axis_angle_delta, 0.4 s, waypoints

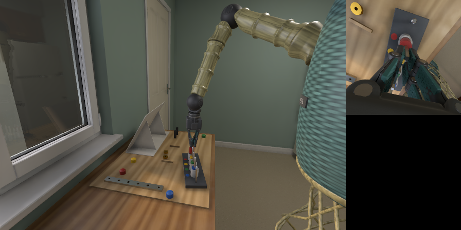R 585 -302 147, 1 0 -100, -91 -41 -1, 9. Base. Camera 331 539 563, 39 -88 -28, -91 -41 1

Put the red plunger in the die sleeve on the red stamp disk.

position: 0.0 0.0 -1.0; gripper: 0.0
